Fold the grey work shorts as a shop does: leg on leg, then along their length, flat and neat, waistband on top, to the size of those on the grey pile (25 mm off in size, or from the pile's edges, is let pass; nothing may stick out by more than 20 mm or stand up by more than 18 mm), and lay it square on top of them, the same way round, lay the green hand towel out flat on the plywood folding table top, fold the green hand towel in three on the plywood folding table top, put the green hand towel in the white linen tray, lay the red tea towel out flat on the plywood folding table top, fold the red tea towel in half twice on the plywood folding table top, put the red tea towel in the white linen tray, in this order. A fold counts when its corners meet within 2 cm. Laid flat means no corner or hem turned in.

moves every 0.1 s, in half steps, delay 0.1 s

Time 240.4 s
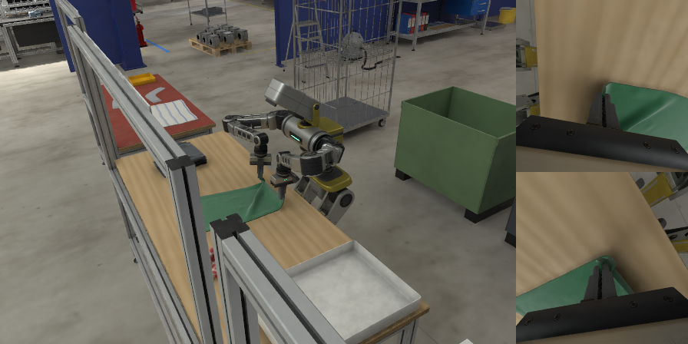C530 R488781710492600495600508500003e449728770 L515781659491600496412491453003e544701599

R544502485512498486500 L521504466505508487500
R555502482514500482500 L524506459504510484500
R554502483513500480500 L525506461505514482500
R551502484516500474500 L522506462508516477500
R546502486517498473518 L521504466507516474500
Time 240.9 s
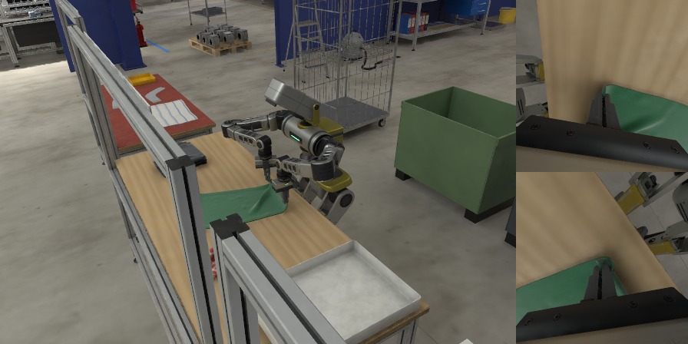C530 R500781705507600503600493500003e449731759 L520782651504600502408504461003e555704594

R531502496514498478500 L514502478504512480500
R515500501508500486530 L506502492504508488500
R504496505
R499494506 L500500500
hold
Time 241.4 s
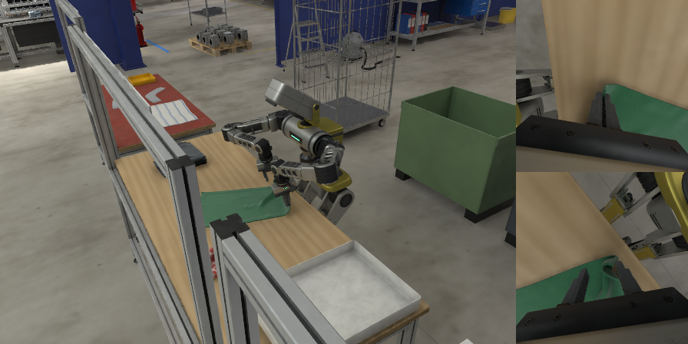C530 R505781704521597512598479499049e450734754 L522783647516599505407517469003e558706592

R499498502
hold
hold
hold
hold
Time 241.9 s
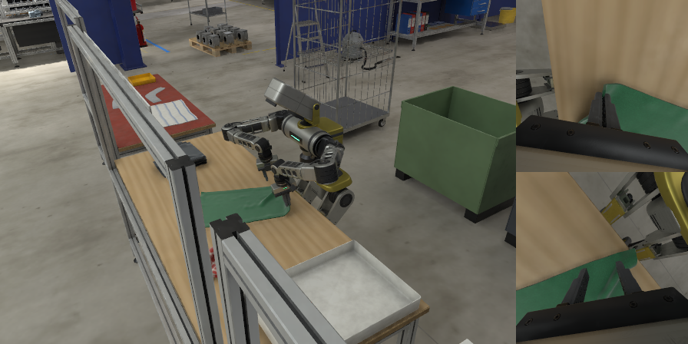C530 R505780705521597512598479499049e450734755 L522782647516599505407517469003e558706592

hold
hold
hold
hold
R489506494494500511500 L503508499501506498500
R478510490489498521500 L505516498501510498500
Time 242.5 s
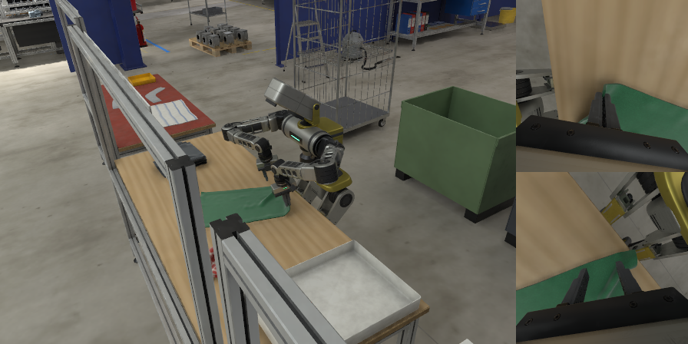C530 R505780705521597512598479499049e450733755 L522782647516599505407517469003e558706592

R478516490486498526500 L505520498500512500500
R481522492486500526500 L507520499500512500500
R485530494492500516500 L507522499500512500500
R488534498496500507500 L505522498500512500500
R494524499 L504514497500508500500
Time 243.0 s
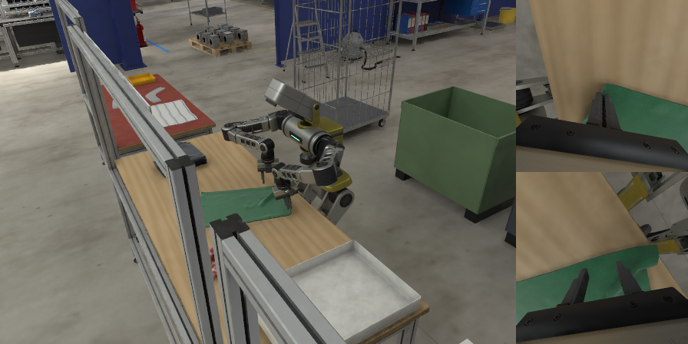C530 R500786702501600501600499501049e450733754 L524788647517598504404517479003e557709592

hold
R500500500
hold
hold
R500504500
R500508500
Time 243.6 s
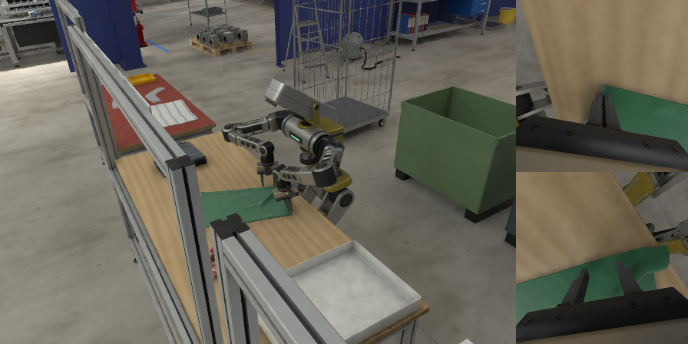C530 R499789702500600500600500501049e450735755 L524789647517598503403517482003e556710592

R500510500
R501510498
R501510498
R500510500498502499500
R500508500
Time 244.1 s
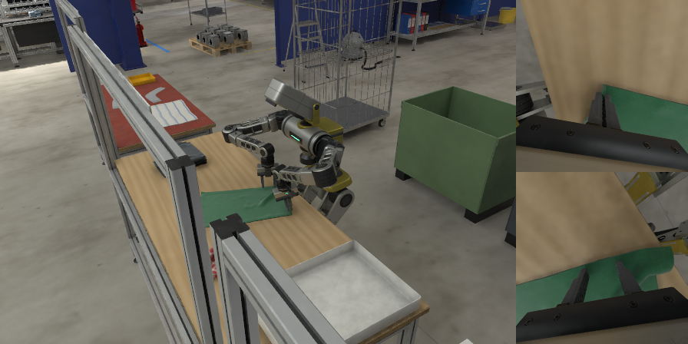C530 R499791702500600501600500501049e450736754 L524789647517598503403517482003e556710592

R500508500
R501510498
R501510498
R500500500
hold
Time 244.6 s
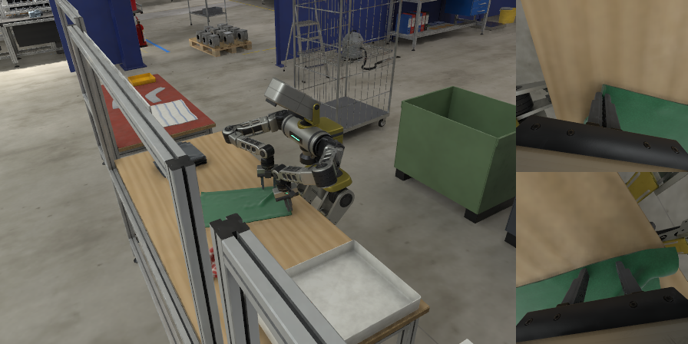C530 R499793702500600500600500500049e450737755 L524789647517598503403517482003e556709592

hold
hold
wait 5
R499504502
R494504506
R493502510
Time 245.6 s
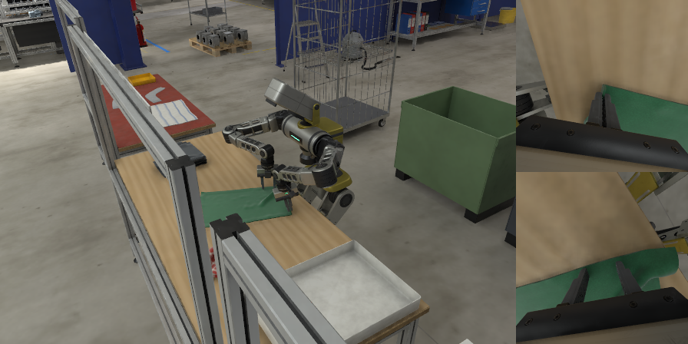C530 R499793702500600499600500500049e450737755 L524789647517598503403517482003e556710592

R492504511
R492504511
R492502511
R492502511
R492502511
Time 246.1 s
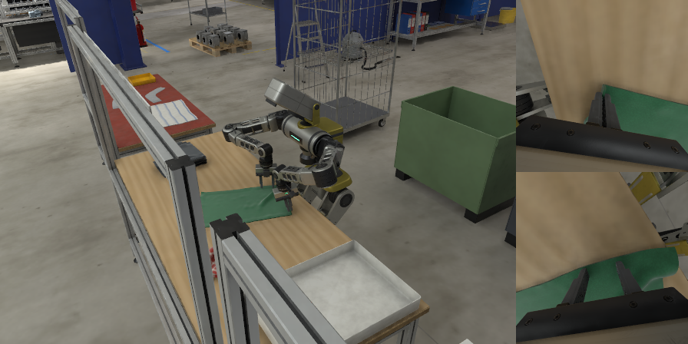C530 R497793705500600499600500500049e450737759 L524789647517598503403517482003e556710592

R493504512
R493504512
R494502511
hold
hold
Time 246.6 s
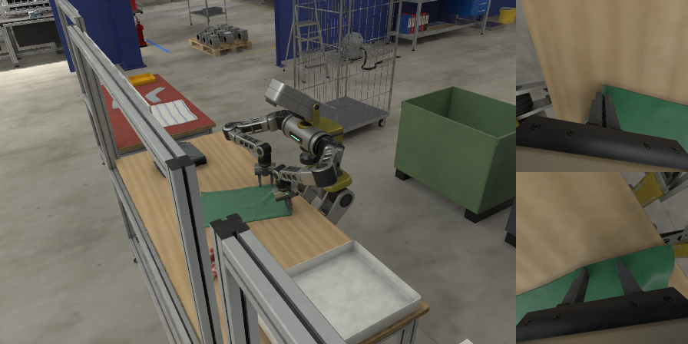C530 R496793707500600499600500500049e450736763 L524789647517598503403517482003e556710592

hold
R499482502 L502498501500500500526
R499462502502502501500 L502498501500500500540
R498464499500514500500 L502498501500500500534
R500474496500528500503 L504496500500500500507
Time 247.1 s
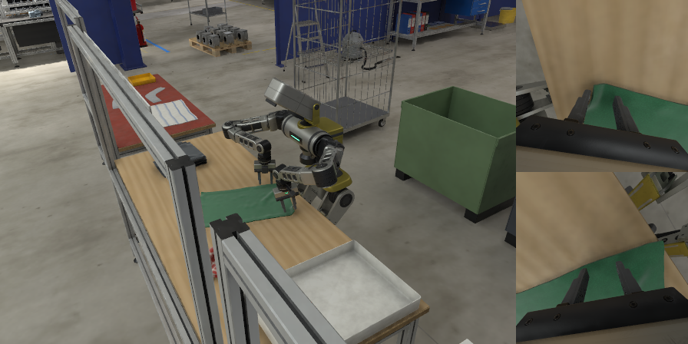C530 R495788707500600500600500498049e450734763 L525789647517598503403517482045e557709592

R500478496500534500500 L504492500
R499480493500536500500 L505488498500500500503
R498482492501536498500 L507480499
R498482490500536500500 L509476500500500500503
R498482490502536501500 L508476498
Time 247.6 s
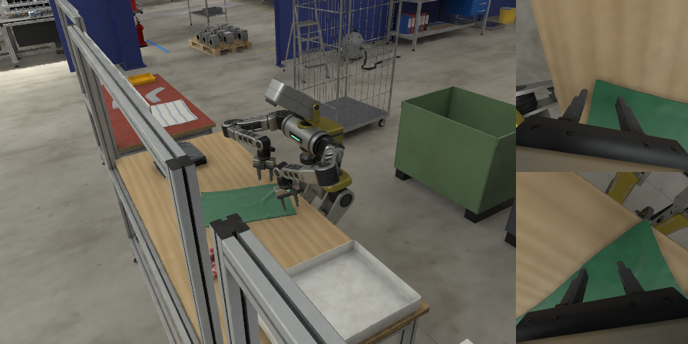C530 R495782705500600500594500466052e449731761 L526785647517598503403517482054e559708592

R498482487502536501500 L507476495
R497484485500534500500 L506478497
R498486487500534500503 L505482496
R498488487500536500500 L503486495499498502500
R497488485500536500500 L501488494498496504503
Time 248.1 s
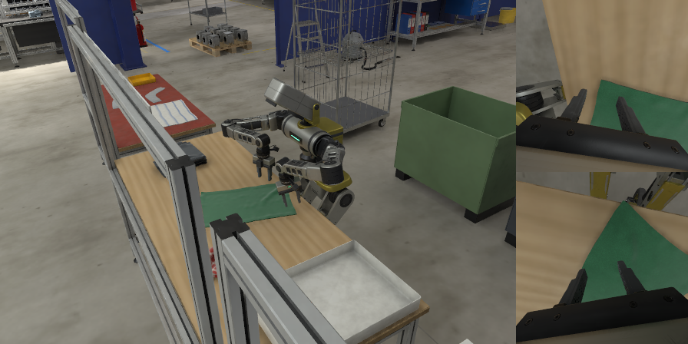C530 R495778702500600501577500436055e449729758 L528780646517599503403517482054e563706591

R497488485500536500500 L501488494
R499488486500536500500 L501490494499496502500
R499490486500536500500 L499490493501496503500
R498492487500534500500 L498488490500496504500
R498494490500534500500 L498488490
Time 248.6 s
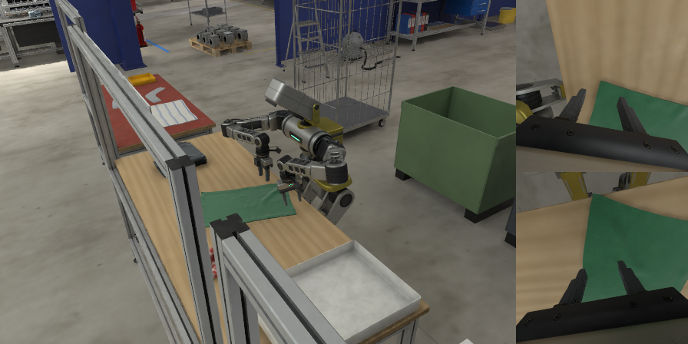C530 R494774698500600501550500413055e449728754 L528776644514599503403514478057e568706591

R498494490500536500500 L498490492499498502500
R498494487500536500500 L496492491499496502500
R498492487499536502500 L496490491498496504500
R499492488499536502500 L494490490
R499494488500534500500 L494492490499498502500
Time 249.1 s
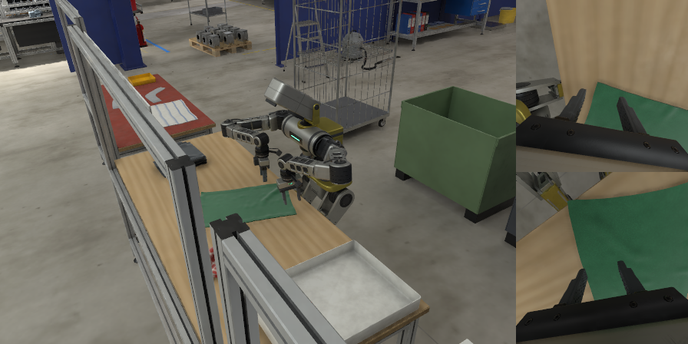C530 R493773695500600500517500402055e449727751 L527773641511599502404511475057e572706590

R498494487500534500500 L494492490499496502500
R498494487500536500500 L493492487500496504500
R499494488500536500500 L493492487500496504500
R499494488500536500500 L491492486
R498494487500536500500e500486491 L490492488499498502500
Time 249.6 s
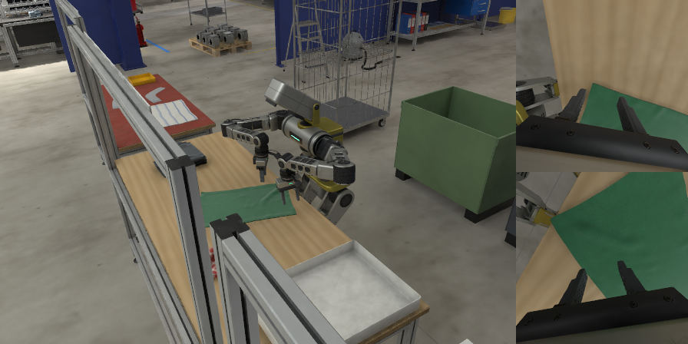C530 R493771691500600501483501401055e450726748 L525771638508600502404508472057e575706590

R498496487500534500500e502488492 L489492487498496504500e506494501
R499494488500534500500 L490492485498496504500e506488501
R499494488500536500500 L490494485
R498498487499536502500 L488498484499498502500
R498496487499534502500 L486496484498496504500
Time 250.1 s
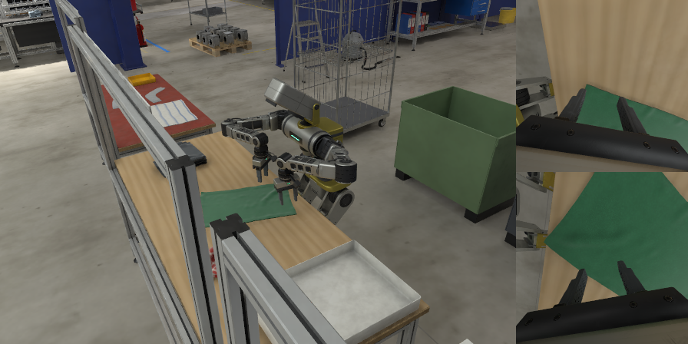C530 R493769688500600501450501413055e450723746 L522769634506600501405506470057e576705590

R498496487500534500500 L485494485498496504500
R498496487500536500500 L485494485500496504500
R498498487500536500500 L484496483
R499498486500536500500 L485498481499498502500
R499498486500536500500 L484498483499496502500
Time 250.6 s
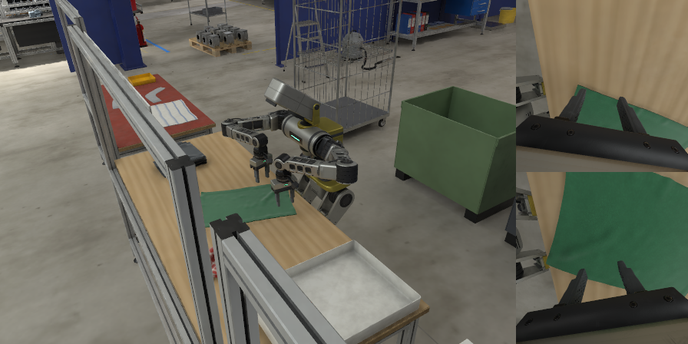C530 R492769684500600501424501435055e451722743 L518768629503600501406503466057e577705590

R498498487500536500500 L483498482498496504500
R499500488500534500500 L481500481498496504500
R499500488499532502500 L483500482
R500500491499520502500 L490500488
R499500497 L497500496499500502500
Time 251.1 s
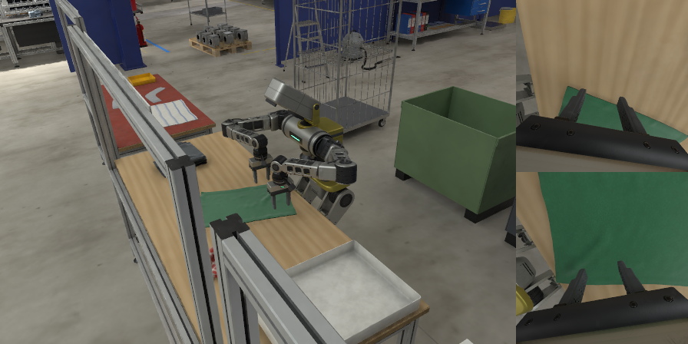C530 R492768681500600501408500461055e452722740 L514768625501600500407501464057e576706590

hold
hold
R476496510502486505500
R450494521503472511500
R439494524502468513500
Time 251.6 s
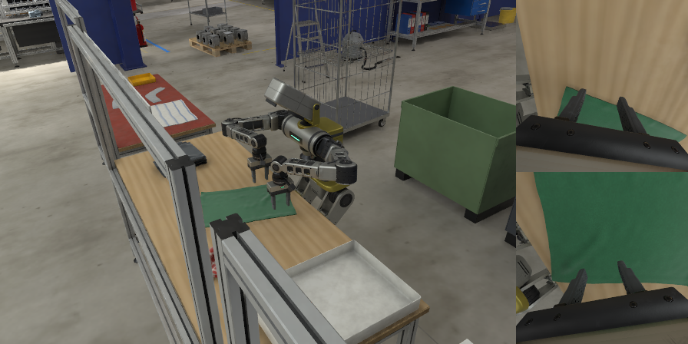C530 R488768682497600501410498457055e451721741 L513768624500600500407500464057e576706590

R440494523501468514500
R443494522501468514500
R443494522501468514500
R444496520501468514500
R444496520503470515500
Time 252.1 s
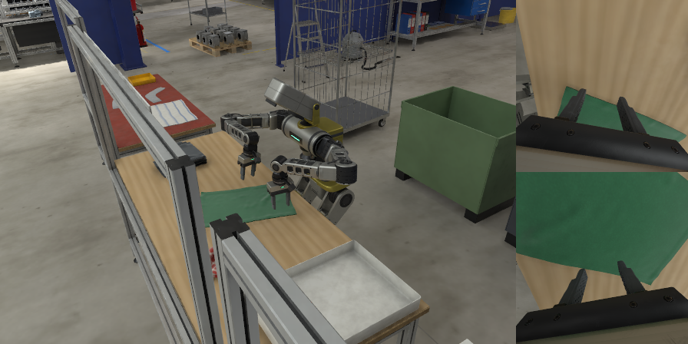C530 R472766689483599499429488431055e449719752 L513768624500600500407500464057e577706590

R442496519503470515500
R442498519502468513500
R445498518502468513500
R446498516501468514500
R444500516501468514500
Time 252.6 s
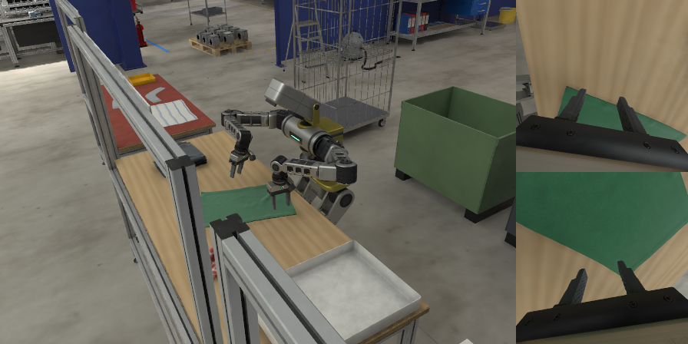C530 R456765694471596495455481413055e449718764 L513768624500600500407500464057e577706590

R443500517503468515500
R444500516503470515500
R447500515501470514500
R447500515502468513500
R445500514502468513500
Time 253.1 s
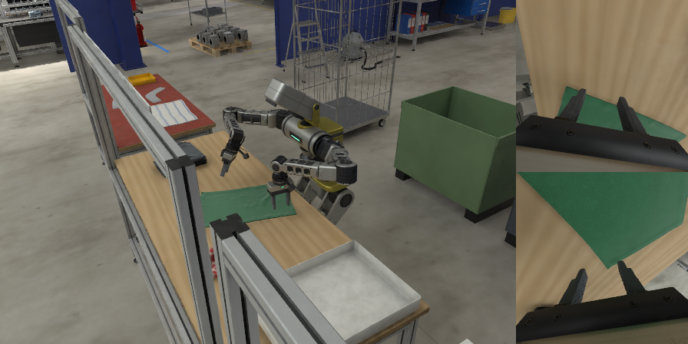C530 R441765698461591486486479403055e450718776 L513768624500600500407500464057e577706590

R446502512501468514500
R446506512501468514500
R446508512501468514500
R446512512501468514500
R447514510501468514500
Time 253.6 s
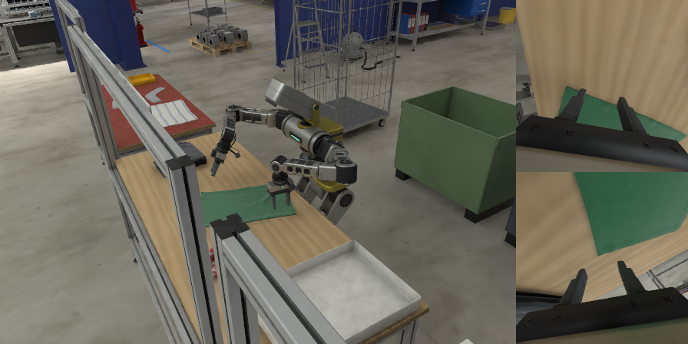C530 R426767702456586475519481404055e453720787 L513768624500600500407500464057e577706590

R447516510503468515500
R448520508503470515500
R448522508501470514500
R450524509502468513500
R448524508502468513500
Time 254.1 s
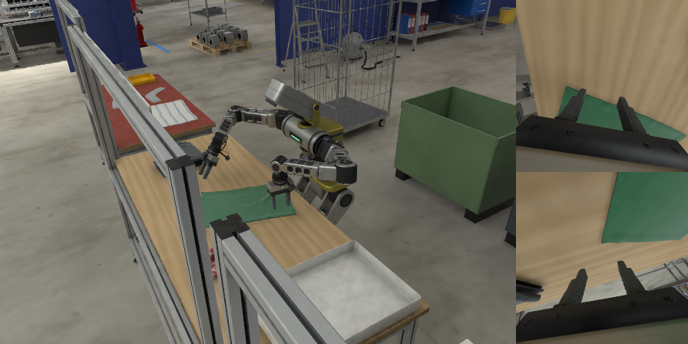C530 R412772704453581464546487412055e456723793 L513768624500600500407500464057e577706590

R449526507501468514500
R449528507501468514500e503504506
R449530507501468514500
R452526504501470514500
R471518503502482510500
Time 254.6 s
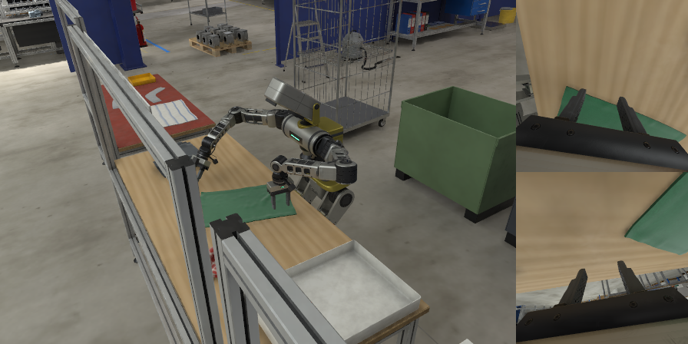C530 R398779706456576451572496430055e457726795 L513768624500600500407500464057e576706590

hold
hold
hold
B499500499
B491500491
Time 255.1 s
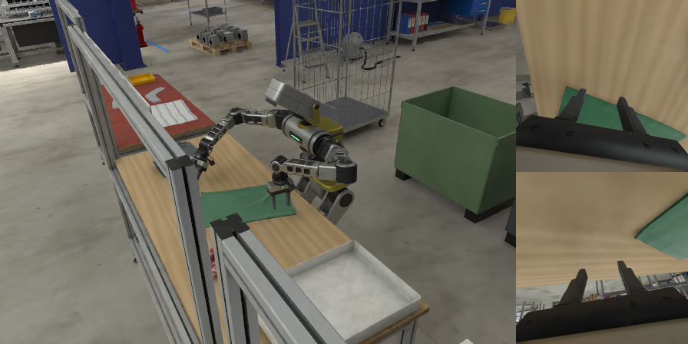C530 R394781706457574448577500436055e456727794 L513768624500600500407500464057e576706590

B477500476
R502496505 L501498503 B462501461
B451502450
B447503446
B450503449
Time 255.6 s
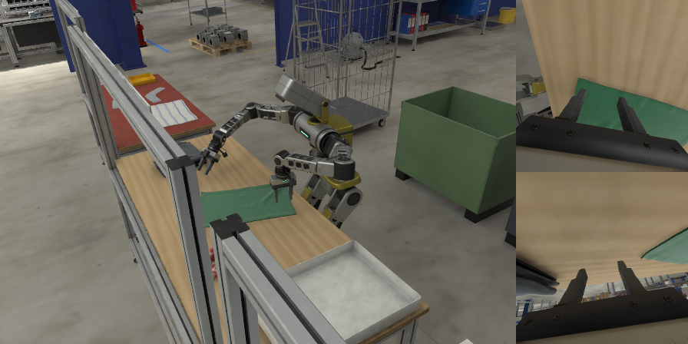C530 R410781736451574455568500427055e479727811 L518768639500600500403500476057e576706596

L500500500 B459502457
B472501471
B488500487
R497504495 L499502498
hold
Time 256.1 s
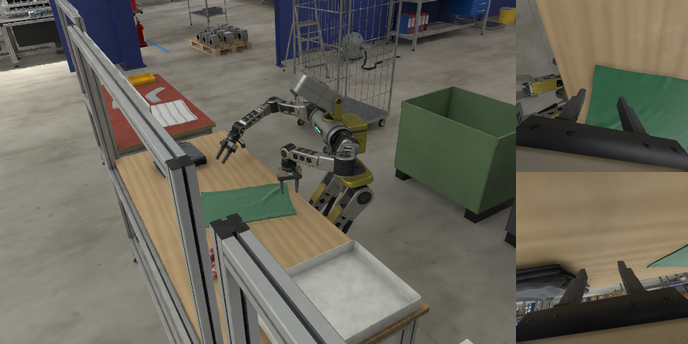C530 R429781760446574460559500419055e511727830 L524768651500600499401499487057e577705602

hold
hold
hold
hold
R527490484498514493500
R553482468495528488500
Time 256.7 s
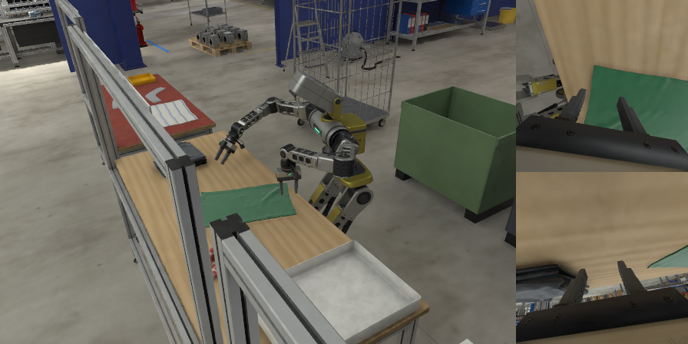C530 R428781759446574460559500419055e509727829 L524768651500600500401500487057e576706602

R563480462495532488500
R560482466495532488497
R560484466493534486500
R561486464493534486500
R559488463495532486500
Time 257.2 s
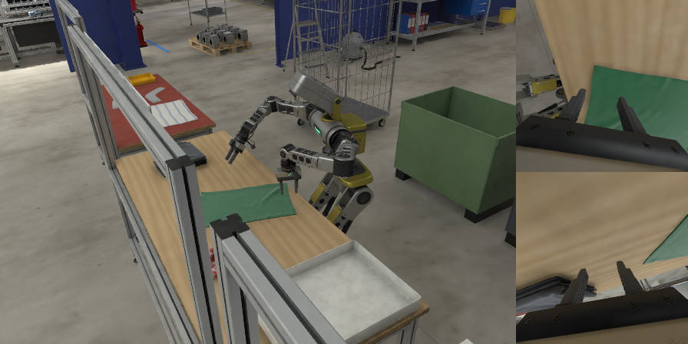C530 R444777750445579472533490406052e509725828 L524768651500600500401500487057e577706602

R558492465495532486500
R558492467493532486500
R556492467493532486497
R555496468495532486500
R555496468495532486500
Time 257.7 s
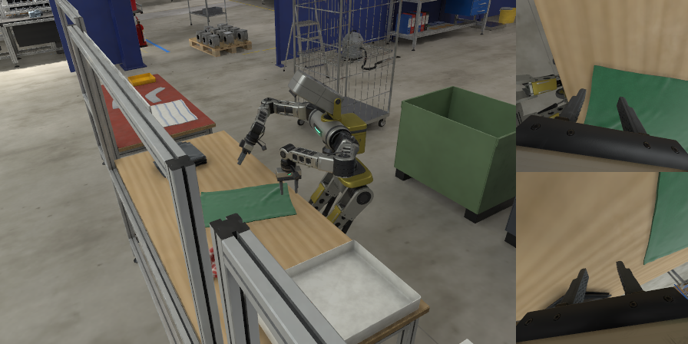C530 R460774740449584484501482402049e503724819 L524768651500600500401500487057e577706602

R555496468493532486500
R553498468493532488500
R553500470495532488500
R553500470495532486497 L500500500500500500497
R552500472493534486500e485500453 L500502500
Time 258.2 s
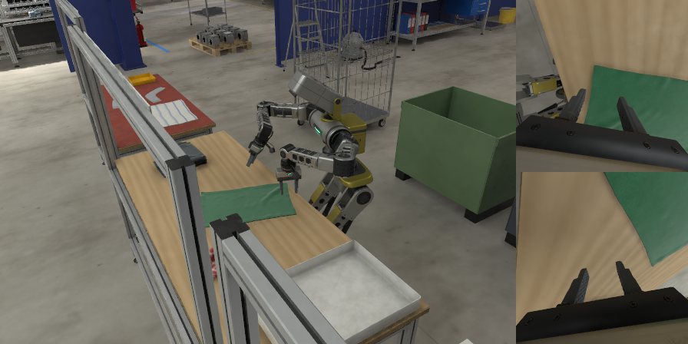C530 R474773732455589493472479406049e497725807 L524768651500600500401500487057e577706602

R550500471493534486500e486496455 L500504498
R550500473495532486500e488502456 L502506499
R550500473495532486500 L503510497
R550504473493532486500e494498459 L501512496
R548508473493532486500e493490461 L503516495500498500497
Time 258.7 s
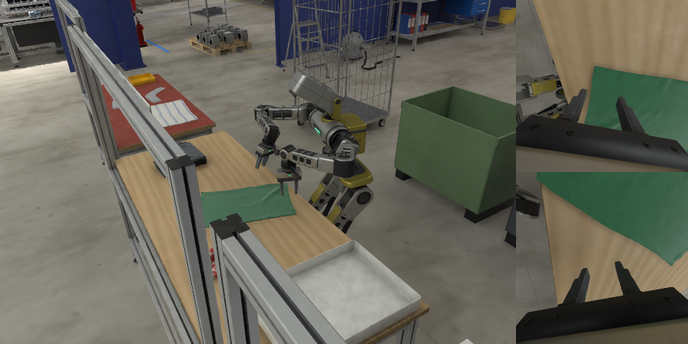C530 R490773724467594502439480424046e493726793 L524769650500600500401500487054e577706602

R546510474495532488500e496496460 L503518495
R548512475495532486500e497508462 L504520493
R548514475493532486500e499504469 L504520493e505504497
R545520476493532486500e499498473 L506526493
R545520478493532488500 L504526493e505506497
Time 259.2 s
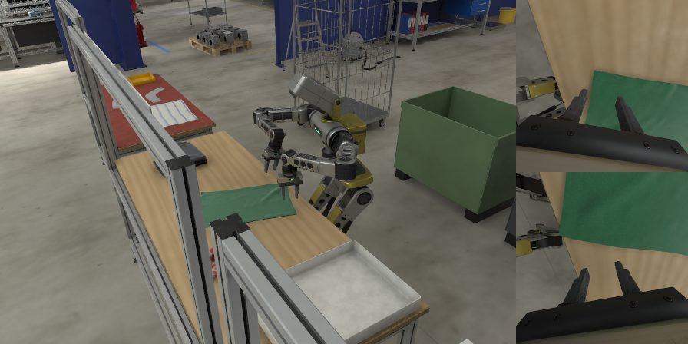C530 R503776717481598504416486447046e492725783 L525774649500600500401500486051e578709601

R543522478495532488500 L504528491500500500496
R543524478493532486500 L502526490500500500500
R543530478493532486500 L504530491
R540526479493532488500 L504530491
R540526481495530488500 L506528491500498500500
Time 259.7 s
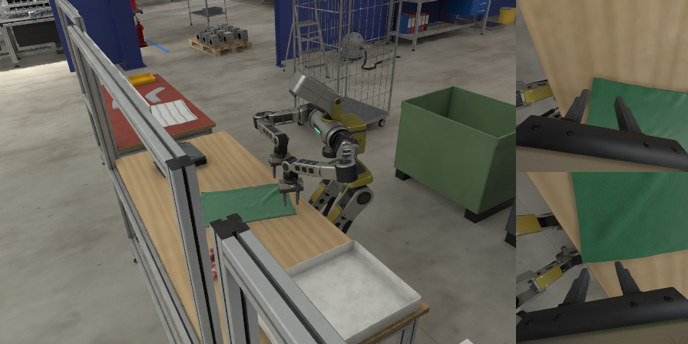C530 R515782710494600502403495477046e492729777 L526782646500600500401500486047e579712601

R524516487498518493500 L503516495
R507504496499506498500
L500500500
R500500502
hold
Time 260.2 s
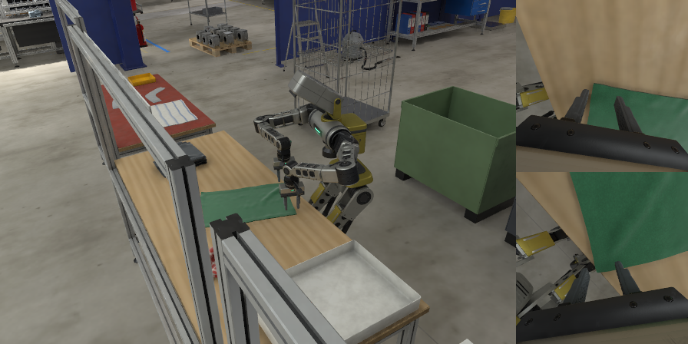C530 R520786708500600500400500491046e493733774 L527786645500600500401500485047e580713600

R500504500 L501504502
R500510500500498500500 L501508504
R500512500 L501510504
R500510500 L501512504
R500510500 L501512502
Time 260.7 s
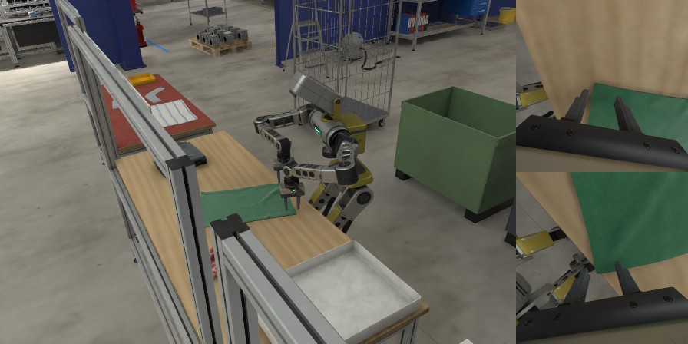C530 R520788708500600500400500490046e493734775 L527787646500600500401500485047e580714600

R498510500 L501510502502500500500
R498510500 L500510502
R500510500 L500510500
R500512500 L500512500
R500512500 L500512500
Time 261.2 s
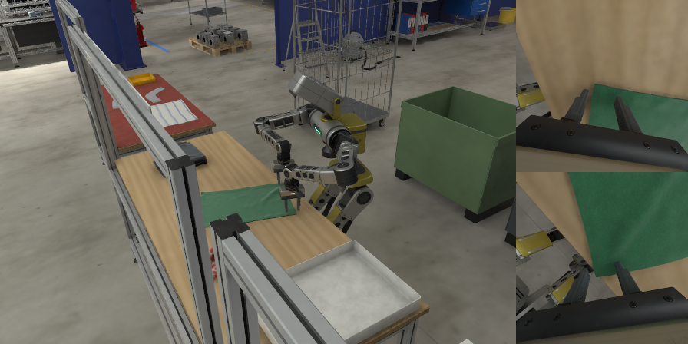C530 R520790708500600500400500490046e493736775 L527790646500600500401500486047e579714600

R500510500 L500510500
R500510500 L500510500
R500512500 L500510500
R500510500 L500510500
R500500500 L500500500
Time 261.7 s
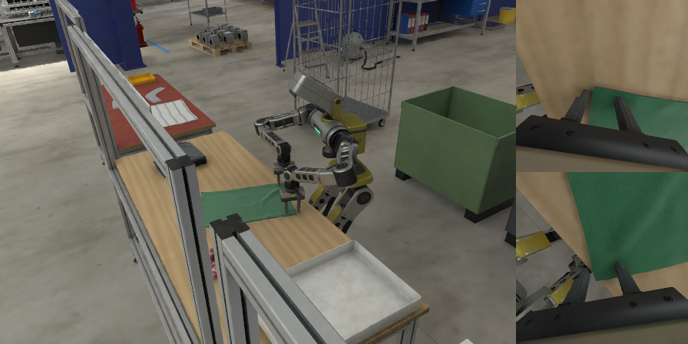C530 R520793708500600500400500490046e494737775 L527793646500600500401500485047e578715600

hold
hold
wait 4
R500504500 L498502500
L498504500
R500504500 L500504500
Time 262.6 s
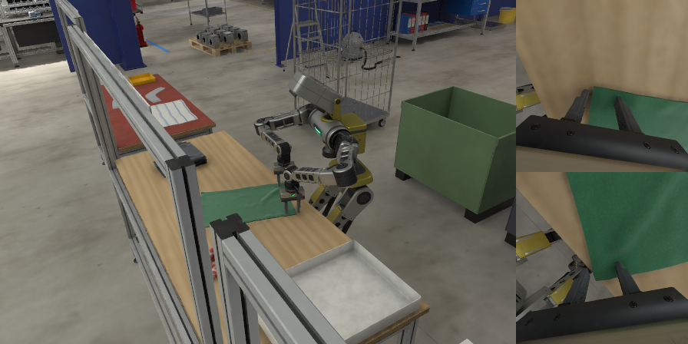C530 R520793708500600500400500490046e494737775 L527793646500600500401500485047e578715600

R500506500500498498495 L500504500500500500495
R498506500 L498506500
R496506499500500500490 L496506499500500500493
R496506501 L496504499
R498506501500500498494 L496504499500500498494
R496506501 L494506499
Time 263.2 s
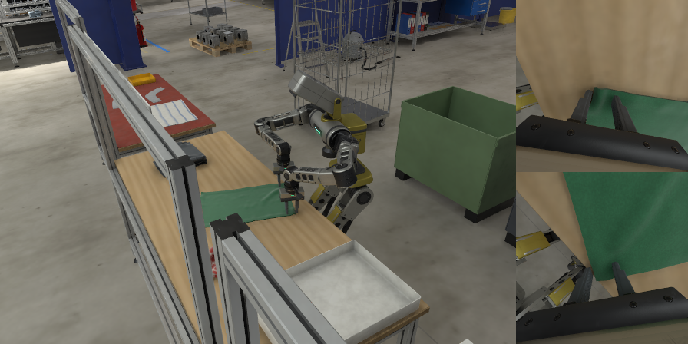C530 R519793708499600500401499490036e494737775 L526793646499600500401499486036e578715600

R496506501500500498496 L496506499500500498496
R494506500 L494506499
R494506500500500498495 L496506499500500498496
L494506499
R494506500500502498496 L496506499500500500495
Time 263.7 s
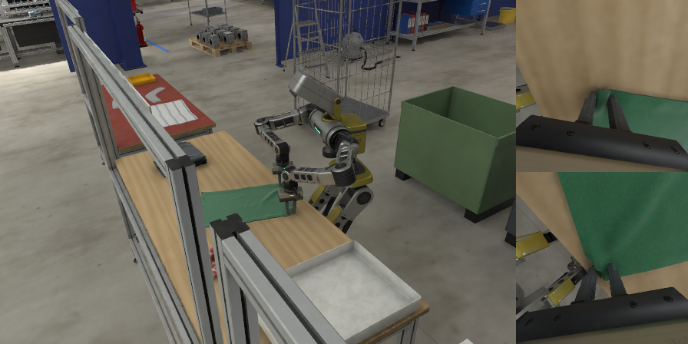C530 R518793707500600499401500490021e494737776 L525793646499600500401499486022e576715601

R492506500 L494506499
R494506500502500500495 L496506499500500498496
R494506500 L494506499
R494506500500500500496 L494506499500500500495
R494506500 L494506499500500500500
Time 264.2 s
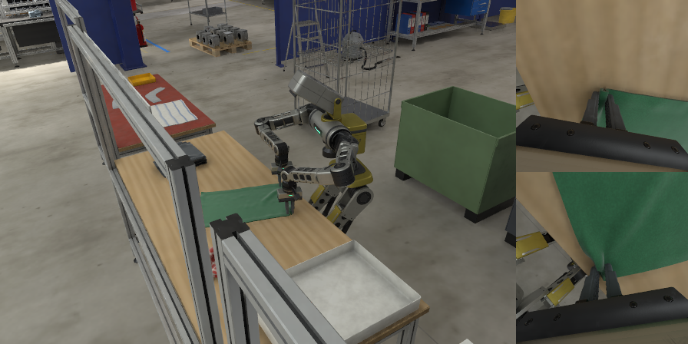C530 R517793707500600500401500490012e494737776 L524793646500600500401500486013e576715601

R494506500 L494506499500500498495
R492506500 L492506498500500498494
R490508500 L490506498500500500495
R492508500
R494506500
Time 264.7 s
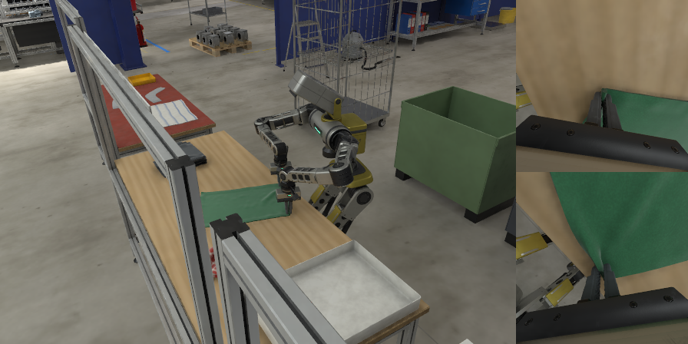C530 R516793707500600499401500490008e494737776 L522793646500600500401500486005e574715601

hold
R496504501 L497508497500500500490
hold
L498506500
hold
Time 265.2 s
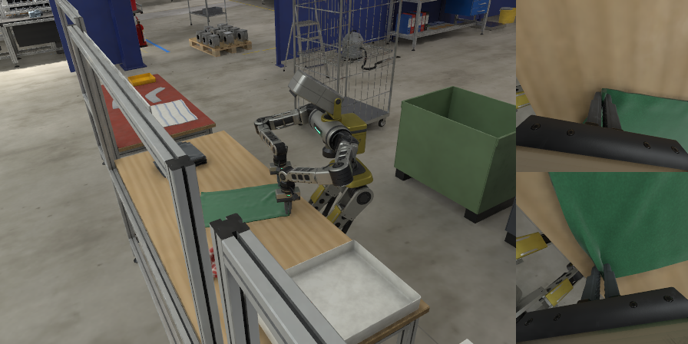C530 R515793707500600499401500490009e493737776 L522793646500600500401500486005e574715601

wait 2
R498504501
R498494501502500499500 L500496498
R499482504 L503484497
R503474505502498500500 L505474497
R505472503500496500500 L507472498
R505472503500496500500 L509474498
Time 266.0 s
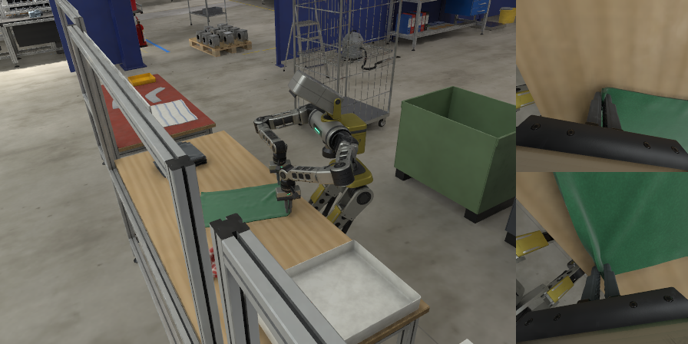C530 R515790708500600501401501489009e493735776 L522790645500600500401500486005e576714601

R505472505 L509474498
R505472503500498500500 L509472498
R505474503 L507472498
R507474504 L509474498
R508474502 L508474500
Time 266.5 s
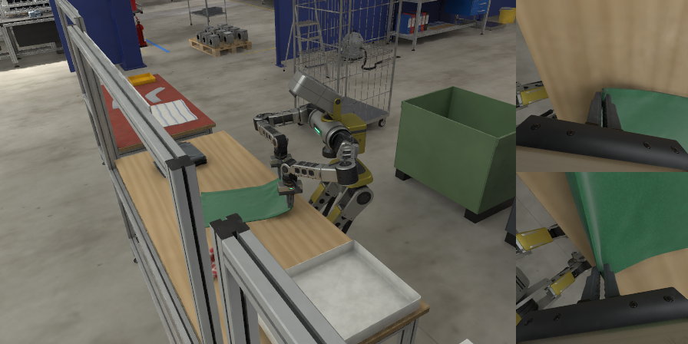C530 R517782709500600500401500487009e493731776 L525782645500600500401500486005e580713600

R508474502 L508474500
R506476501 L508478500500500498500
R504486501 L506486500
hold
hold
